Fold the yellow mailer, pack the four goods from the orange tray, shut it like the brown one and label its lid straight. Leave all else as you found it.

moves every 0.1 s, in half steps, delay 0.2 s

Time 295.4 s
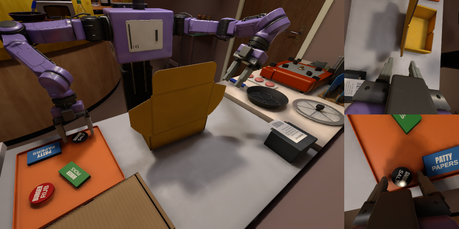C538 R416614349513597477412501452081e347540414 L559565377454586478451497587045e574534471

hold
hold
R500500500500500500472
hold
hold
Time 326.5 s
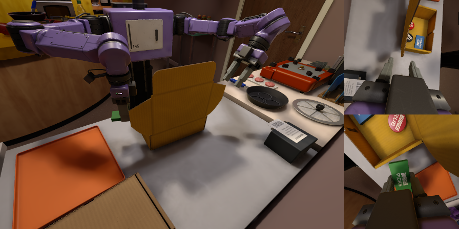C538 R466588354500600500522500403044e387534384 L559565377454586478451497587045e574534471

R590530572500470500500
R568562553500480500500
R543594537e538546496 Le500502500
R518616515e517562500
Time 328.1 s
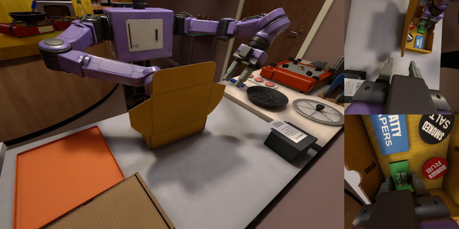C538 R487617372500600500548500412054e405546381 L559565377454586478451497587045e574534471

R500496500
R499482501
R499462501e493488499
R499434504e487476499
R499410504500500497496
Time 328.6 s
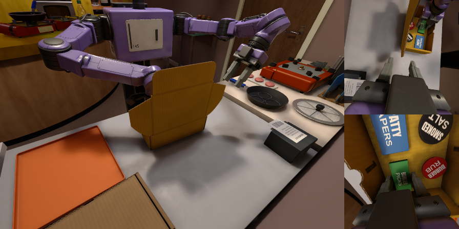C538 R487615372500600500548500412053e405546381 L559565377454586478451497587045e574534471

R499390504506500491500
R496386501510500484496
R483390489514500480500e449466506
R469400469514500477500e441482509
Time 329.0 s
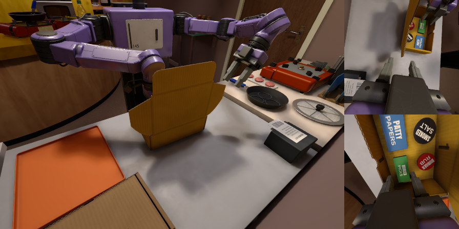C538 R487601372503600501548500412045e403541381 L559565377454586478451497587045e574534471

R452420449514500477500
R440434435514500477500
R433446428515500479500
R430448425515500479500
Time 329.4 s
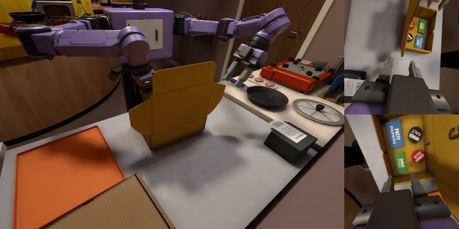C538 R481584367516598509548500412045e393536382 L559565377454586478451497587045e574534471

R432448424513500479500e453502516
R433448423513500479500e463504514
R444450417514502477500
R458452408514502477500
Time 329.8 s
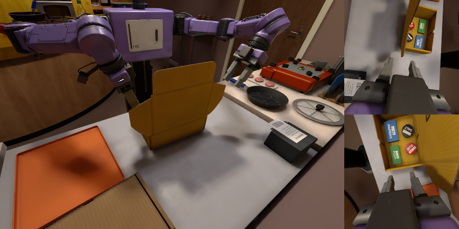C538 R470575354528594517548502412045e383535385 L559565377454586478451497587045e574534471

R487458403513502479500
R511464404511500480500
R526476419508500486500
R528486440
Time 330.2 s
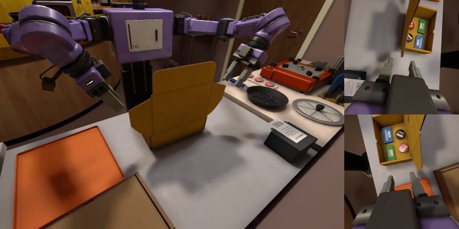C538 R464567339540588525548503412045e383535385 L559565377454586478451497587045e574534471

R520494466
hold
hold
hold
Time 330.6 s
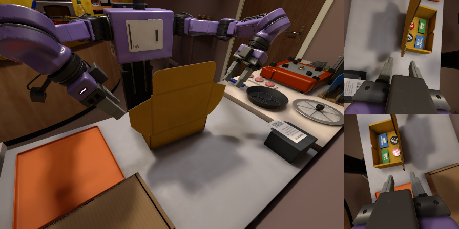C538 R468565329544585528548503413045e396533382 L559565377454586478451497587045e574534471

hold
hold
R509506503 L493506496
R517512508 L483512492
R528522514e510516496 L469522486501500501500
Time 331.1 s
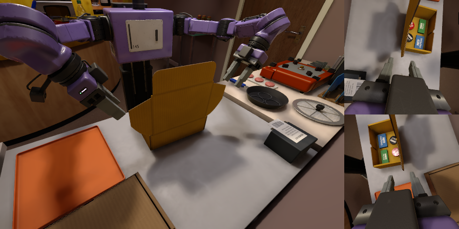C538 R468565329544585527548503412045e397533382 L559565377454586478451497587045e574534471

R537528517501500501500 L460528483
R535528515 L463528483501500501500
R527520513 L473520487
R517512508 L483512492
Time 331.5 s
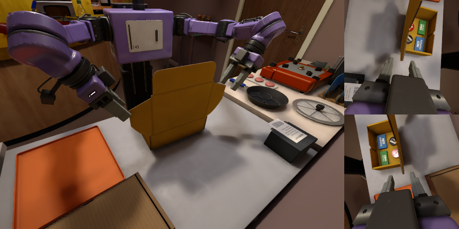C538 R472568331544586527548503412045e398535381 L555568375453586478451496587045e573536470

R509508506 L489508497
R506504503
hold
hold
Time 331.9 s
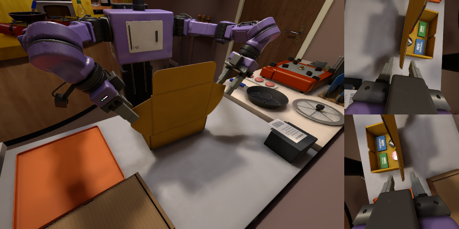C538 R475570332544586528548504412045e399536381 L551571373453586478452496587045e572537468

R500500500500500500460 L500500500500502500460
R499500501500500500460 L500500500500502500460
R499500501500500500469 L500500500500500500472
hold
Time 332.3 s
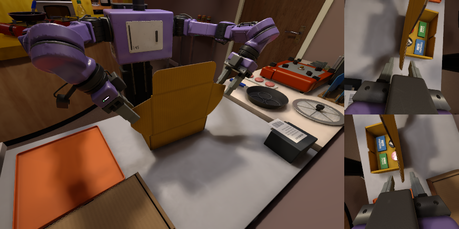C538 R476571332544586528548504412031e399536381 L551571373453586478452496587028e572537468

R499500501500502500500
R496498507500514500500 L496498507501486501500
R494498514501528501500 L493498513503472500500
R492498520500538503500 L487498518501460499500
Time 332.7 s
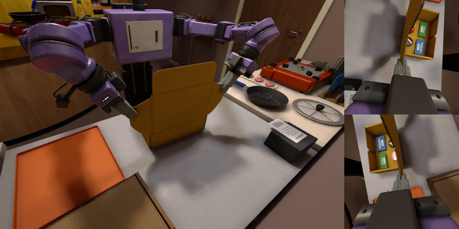C538 R476571332544586527548504412002e399536381 L551571373453586478452496587002e572537468

R492498523499544501500 L486498520501456499500e534500551
R493498524499546501500e436500516 L483498520501454499500
R494498523499546501500e439504519 L483498517501454499500
R497500523501546501500 L482498516503454500500
